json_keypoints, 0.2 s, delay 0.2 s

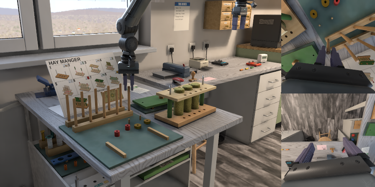R 254 -299 1152, 0 0 -100, 0 100 0, 94. L 391 500 903, 1 0 -100, 69 73 0, 20. Base. Camera -493 1309 1253, 67 -68 -30, -71 -71 0
{"right": {"points": [254.0, -298.7, 1271.7, 254.0, -355.7, 1151.7, 254.1, -241.7, 1151.6]}, "left": {"points": [390.7, 500.5, 1023.1, 405.3, 514.9, 903.2, 377.6, 485.8, 903.0]}, "base": [0.0, 0.0, 0.000]}

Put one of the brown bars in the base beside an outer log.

{"right": {"points": [253.9, -299.0, 1271.9, 254.0, -356.0, 1151.9, 254.0, -242.0, 1151.9]}, "left": {"points": [390.7, 500.6, 1029.2, 398.3, 507.7, 909.2, 384.6, 493.2, 909.1]}, "base": [-0.1, 0.0, 0.000]}
